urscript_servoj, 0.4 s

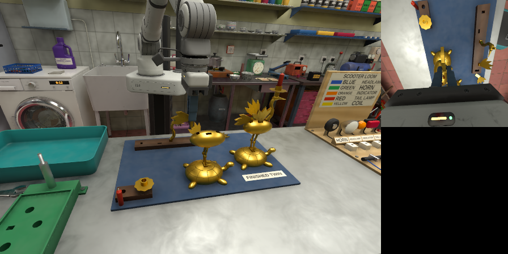R joints -27 51 68 0 62 -81, 665 305 213, 0 0 -100, -95 -30 0, 11. Torso joints 587. Camera 1118 340 408, -89 -7 -45, -11 99 5
servoj([-0.4659, 0.8879, 1.1791, 0.0014, 1.0770, -1.4090])
rq_move(231)
set_torso([0.587])

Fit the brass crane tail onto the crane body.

servoj([-0.4814, 0.9400, 1.0726, 0.0035, 1.1274, -1.3944])
rq_move(254)
